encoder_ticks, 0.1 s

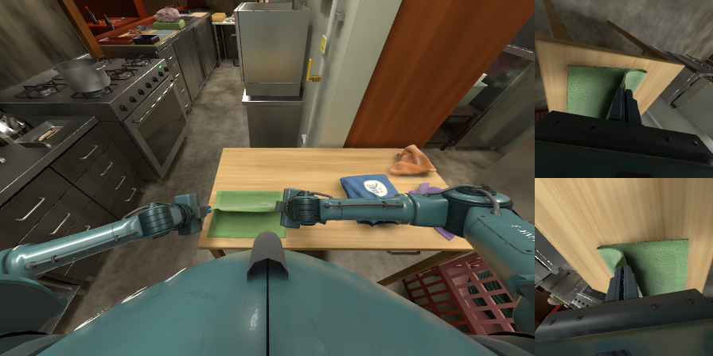R joints 58 33 -97 112 21 -66 9, 440 -52 875, 54 19 -82, -84 13 -53, 4. L joints 28 61 -65 122 17 -51 -11, 425 207 882, 61 -20 -77, 79 15 59, 3. Torso joints 483. Base. Head 0 49. Camera 107 0 1409, 66 0 -75, 0 -100 0
2712,2424,948,3319,2291,1296,2145,4,2365,2739,1304,3437,2240,1470,1917,3,483,0,0,2048,2049,2603

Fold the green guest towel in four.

2705,2416,940,3319,2311,1281,2136,2,2319,2739,1303,3447,2166,1471,1957,0,483,0,0,2048,2050,2603
